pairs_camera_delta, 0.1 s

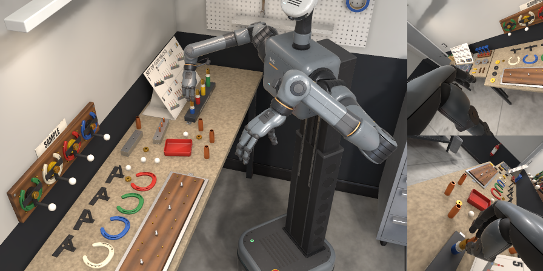R -60 -198 2374, 3 78 63, -20 62 -76, 18, tips 17 29 123, 25 64 125, 6 64 125, -13 40 66. L 159 35 1366, 3 78 63, 90 -30 33, 96, tips 17 13 122, 29 -106 123, 6 -107 125, -18 -107 121. Base. Camera 2318, -3 -78 -63

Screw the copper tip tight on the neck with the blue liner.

R: position x=-1 y=+0 z=+0 rotation rx=-0.7 ry=-20.7 rz=-17.4 grip=-1 thumb thumb_x=+0 thumb_y=+0 thumb_z=+0 index index_x=+0 index_y=-1 index_z=+0 middle middle_x=+0 middle_y=+0 middle_z=+0 ring ring_x=+0 ring_y=+0 ring_z=+0 | L: position x=+0 y=+1 z=+0 | base forward=+0 left=+0 turn_left=+0.0
